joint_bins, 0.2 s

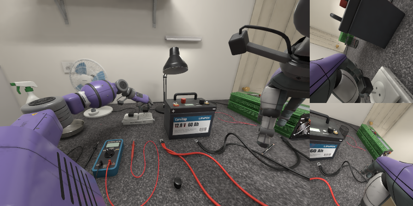R joints 136 12 -62 100 69 -115 78, 482 38 230, 0 0 -100, 100 0 0, 96, tips 15 -12 123, 21 106 124, 4 106 125, -13 107 122. L joints -39 97 78 72 113 -50 -69, 568 565 88, 40 31 -86, -74 66 -11, 31, tips 16 -27 123, 21 -72 125, 4 -73 125, -12 -69 122. Torso joints 338. Base. Head 46 20. Camera 176 67 359, 66 67 -34, 72 -70 0

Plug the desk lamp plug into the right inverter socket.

128 128 128 128 128 128 128 255 128 128 128 128 128 128 128 128 128 128 128 128 126 128 127 126 132 129 122 42 128 128 128 128 128 128 128 128 128 128 128 128 128 128 128 128 128 128
